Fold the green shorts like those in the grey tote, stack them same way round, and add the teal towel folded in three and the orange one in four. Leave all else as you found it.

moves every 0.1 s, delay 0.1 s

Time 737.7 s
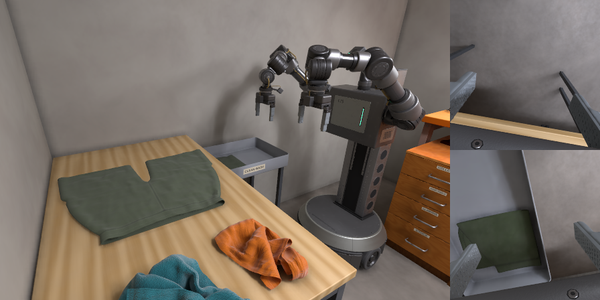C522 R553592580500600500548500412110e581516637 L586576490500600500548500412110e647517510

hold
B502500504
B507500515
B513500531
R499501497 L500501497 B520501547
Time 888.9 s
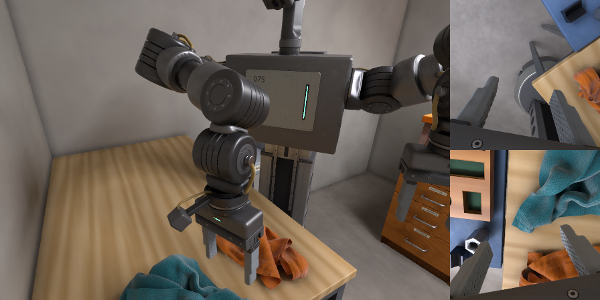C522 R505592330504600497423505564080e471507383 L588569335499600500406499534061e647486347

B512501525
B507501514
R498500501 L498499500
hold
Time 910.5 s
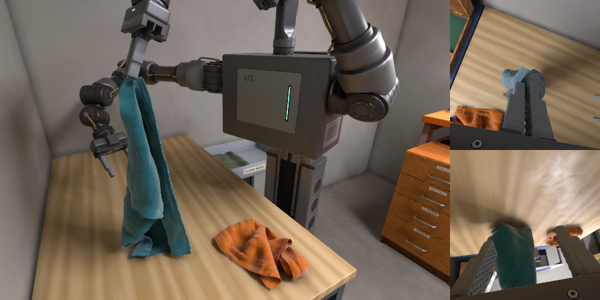C522 R418597440551571451570499572070e408527532 L453515381471591471440507580003e535452388

R502497507499500500500 B456501454
B448502444
R503498502 L504498502 B447502439
B450502441
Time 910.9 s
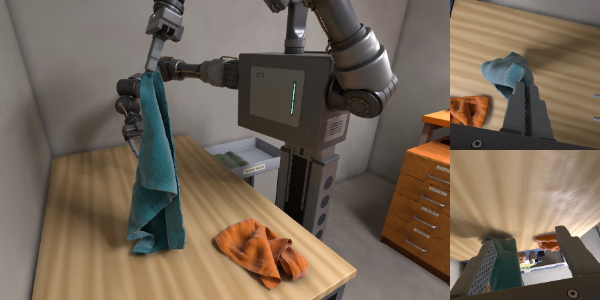C522 R432596479542570443581500559070e437527570 L457514416466591475455508589003e538452406

B456501448
L499500498 B467501460
B479500476
R497501496
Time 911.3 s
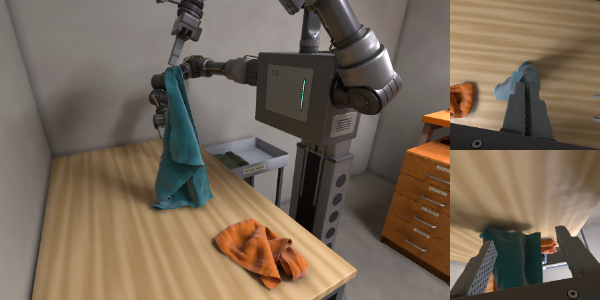C522 R447596506534570437588500548070e463527594 L463513440463590479466508594003e542452419

L497502493
hold
hold
R502499502
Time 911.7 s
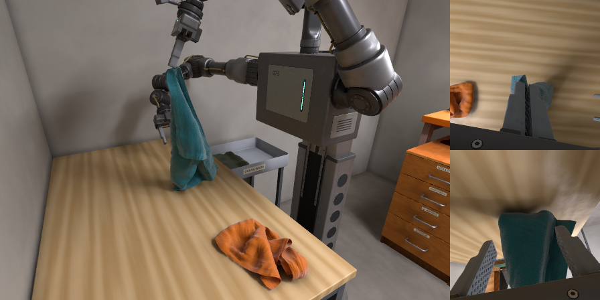C522 R445597503535571438587499549070e462527593 L462514436464591480466507594003e542452418

hold
hold
hold
L499501498
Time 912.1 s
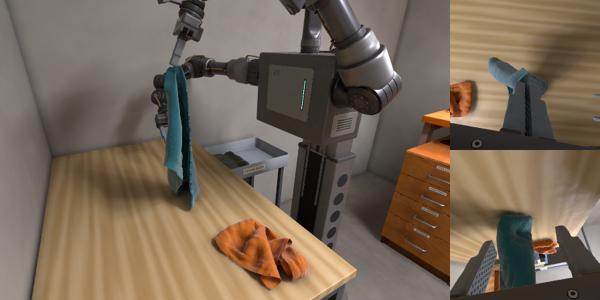C522 R446596504534570438588500548070e463527594 L463514438463591480466507594003e542452419

hold
hold
hold
hold
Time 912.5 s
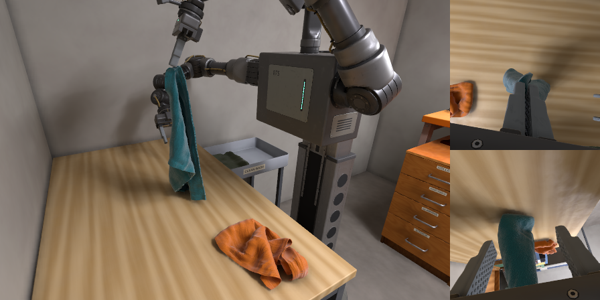C522 R446596504534570438588500548070e462527594 L463514438463591480466507594003e542452419

hold
hold
hold
hold
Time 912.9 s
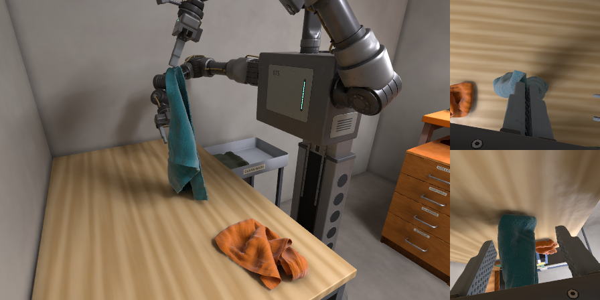C522 R446596504534570438588500548070e462527594 L462514438463591480466507594003e542452419

hold
hold
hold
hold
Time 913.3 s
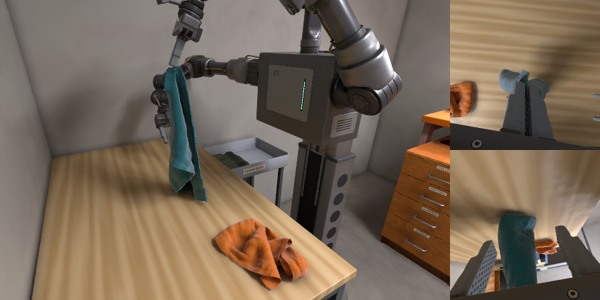C522 R446596504534570438588500548070e462527594 L462514438463591480466507594003e542452419

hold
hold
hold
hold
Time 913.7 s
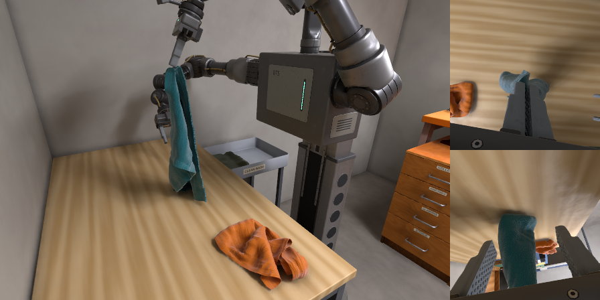C522 R446596504534570438588500548070e462527594 L463514438463591480466507594003e542452419

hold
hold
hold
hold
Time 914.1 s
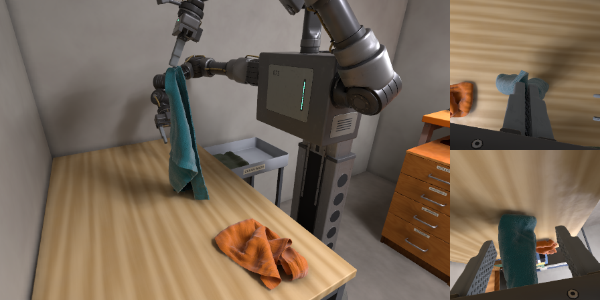C522 R446596504534570438588500548070e462527594 L463514438463591480466507594003e542452419

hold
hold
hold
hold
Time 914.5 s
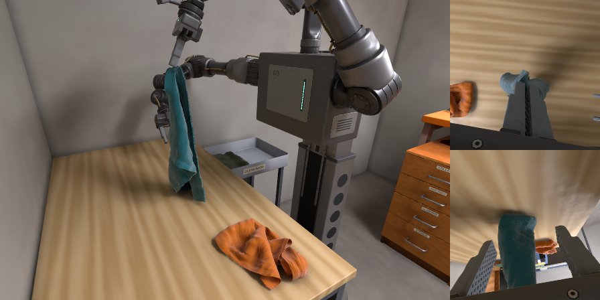C522 R446596504534570438588500548070e462527594 L463514438463591480466507594003e542452419

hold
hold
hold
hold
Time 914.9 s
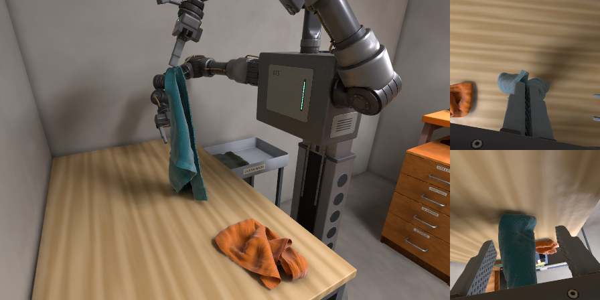C522 R446596504534570438588500548070e462527594 L463514438463591480466507594003e542452419

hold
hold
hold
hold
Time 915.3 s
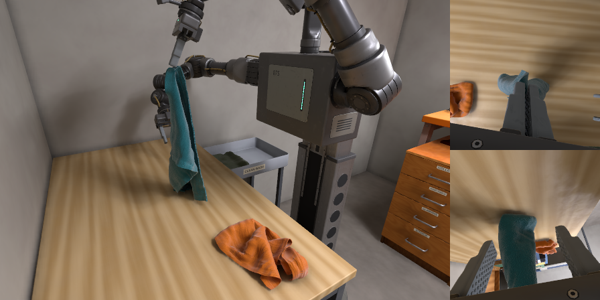C522 R446596504534570438588500548070e462527594 L463514438463591480466507594003e542452419

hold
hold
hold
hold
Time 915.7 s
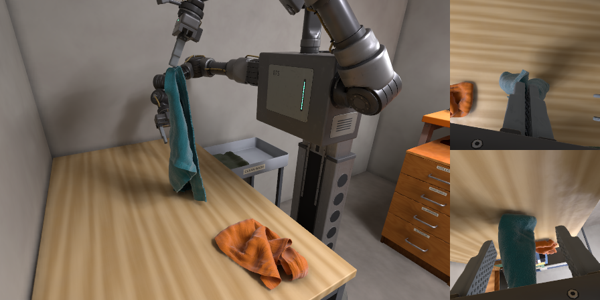C522 R446596504534570438588500548070e462527594 L463514438463591480466507594003e542452419

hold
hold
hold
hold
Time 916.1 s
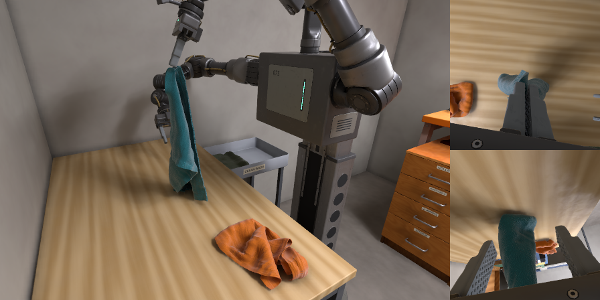C522 R446596504534570438588500548070e462527594 L463514438463591480466507594003e542452419

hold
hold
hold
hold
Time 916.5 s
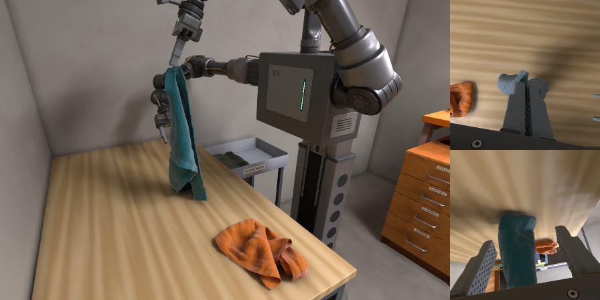C522 R446596504534570438588500548070e462527594 L463514438463591480466507594003e542452419

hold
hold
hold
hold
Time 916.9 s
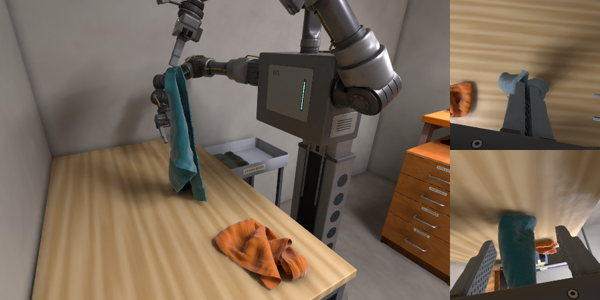C522 R446596504534570438588500548070e462527594 L463514438463591480466507594003e542452419

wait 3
R500499500 L500499499
R500494500e500495500 L500494499e500494500
R500487500e500487500 L501486500e500487500
R501479500e500480500 L501478500e501480501
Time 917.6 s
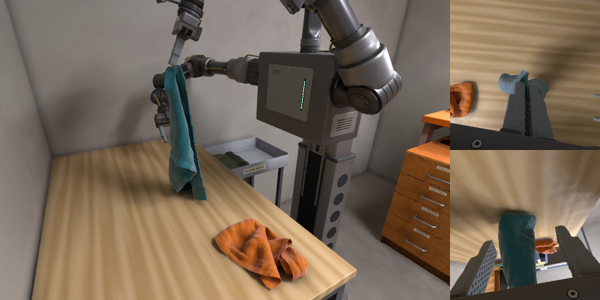C522 R446594504534570438588500548070e463524594 L462511438463591480466507594003e542450419

R501472500e501477501 L501473500e502477502
R501472500e501476501 L501473500e501476502
R500476499e500477500 L501476500e500477500
R500478499e500477499 L500477500e500478500
